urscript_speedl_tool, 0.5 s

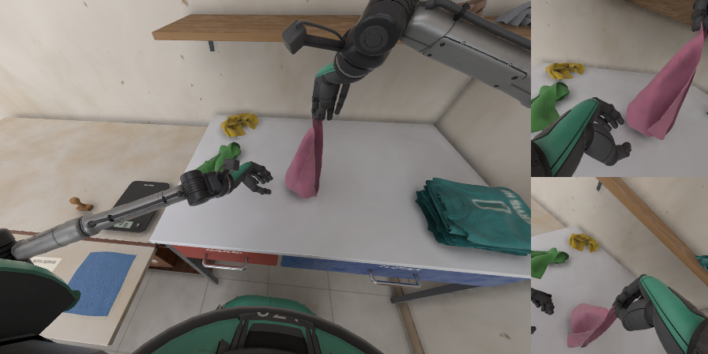R 123 228 378, 0 100 1, 1 -1 100, 0, tips 14 49 120, 20 55 125, 4 53 124, -13 49 122, -27 51 109. L 4 430 335, 75 66 -2, -4 1 -100, 34, tips 15 -23 124, 21 -71 125, 4 -72 125, -12 -72 122, -28 -74 110. Base. Head 6 46. Camera 1353, -1 76 65, 100 1 0

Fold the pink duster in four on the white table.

speedl(in_tool([0.000, 0.000, 0.000, 0.00, 0.00, 0.00]), a=5) # right
rq_move(255) # right
set_thumb([0.000, 0.000, 0.000]) # right
set_index([0.000, 0.000, 0.000]) # right
set_middle([0.000, 0.000, 0.000]) # right
set_ring([0.000, 0.000, 0.000]) # right
set_little([0.000, 0.000, 0.000]) # right
speedl(in_tool([0.017, 0.009, 0.041, 0.09, 0.12, -0.13]), a=5) # left
rq_move(165) # left
set_thumb([0.000, 0.000, 0.000]) # left
set_index([0.000, 0.000, 0.000]) # left
set_middle([0.000, 0.000, 0.000]) # left
set_ring([0.000, 0.000, 0.000]) # left
set_little([0.000, 0.000, 0.000]) # left
set_base([0.000, 0.000, 0.000])
set_head([0.00, 0.00])
